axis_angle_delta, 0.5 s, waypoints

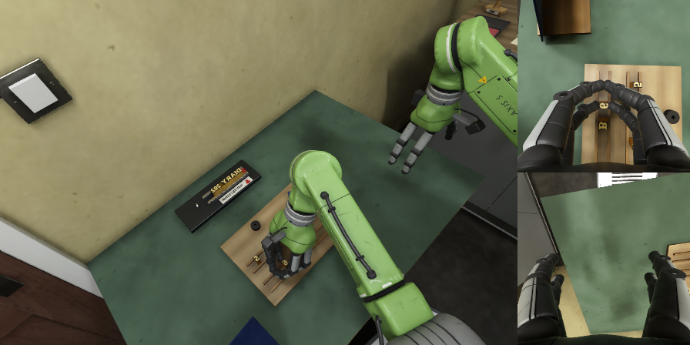R 421 -184 130, 0 0 -100, 0 100 0, 126, tips 18 -74 147, 18 74 147, -18 74 147, -18 -74 147. L 429 234 55, -6 45 -89, 99 13 0, 0, tips 18 5 145, 18 -5 145, -18 -13 146, -18 14 146. Base. Camera 208 325 703, 56 -25 -79, -57 -81 -16

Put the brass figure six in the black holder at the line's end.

right position: 0.0 0.0 0.0
left position: 6.8 1.4 4.0; rotation: -0.01 0.23 -0.97 0.5; thumb: 0.0 -1.1 -0.6; index: 0.0 1.7 -0.9; middle: 0.0 2.0 -1.0; ring: 0.0 -2.0 -1.0
base: 0.0 0.0 0.0
